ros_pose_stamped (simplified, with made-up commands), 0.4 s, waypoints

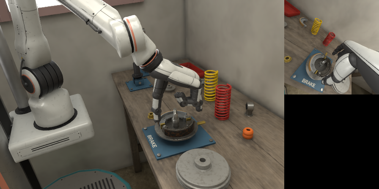R 432 -337 119, -1 0 -100, 99 -12 -1, 81, tips 21 -3 177, 21 136 178, 9 62 105, -14 57 94, -30 55 84. Base. Camera 138 -856 497, 29 84 -46, 92 -38 -11
pose: {position: {x: 0.4323, y: -0.3371, z: 0.1190}, orientation: {x: -0.747, y: -0.665, z: 0.003, w: 0.003}}
gripper: {position: 0.0806}
thumb: {thumb_x: 0.0213, thumb_y: -0.0032, thumb_z: 0.1767}
index: {index_x: 0.0215, index_y: 0.1358, index_z: 0.1778}
middle: {middle_x: 0.0090, middle_y: 0.0616, middle_z: 0.1053}
ring: {ring_x: -0.0142, ring_y: 0.0566, ring_z: 0.0938}
little: {little_x: -0.0301, little_y: 0.0553, little_z: 0.0845}
base: {forward: 0.0000, left: 0.0000, turn_left: 0.000}

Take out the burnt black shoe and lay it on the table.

pose: {position: {x: 0.4326, y: -0.3371, z: 0.0693}, orientation: {x: -0.747, y: -0.664, z: 0.000, w: 0.000}}
gripper: {position: 0.0805}
thumb: {thumb_x: 0.0214, thumb_y: -0.0031, thumb_z: 0.1768}
index: {index_x: 0.0215, index_y: 0.1361, index_z: 0.1778}
middle: {middle_x: 0.0083, middle_y: 0.0619, middle_z: 0.1053}
ring: {ring_x: -0.0143, ring_y: 0.0573, ring_z: 0.0931}
little: {little_x: -0.0304, little_y: 0.0554, little_z: 0.0845}
